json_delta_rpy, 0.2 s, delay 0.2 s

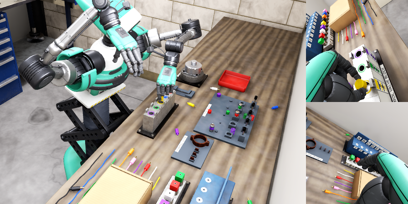R 429 -253 1239, 0 0 -100, 100 0 0, 96, tips 15 -12 123, 21 106 124, 4 106 125, -13 107 122, -28 104 102. L 434 -33 1005, 0 1 -100, -38 93 1, 8, tips 15 -31 124, 15 -61 125, 6 -45 63, -10 -43 56, -22 -42 51. Base. Camera 1051 -952 1744, -48 67 -57, 78 62 7

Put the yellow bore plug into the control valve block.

{"left": {"position": {"x": -0.2, "y": -0.1, "z": -1.0}, "grip": 0.00}}
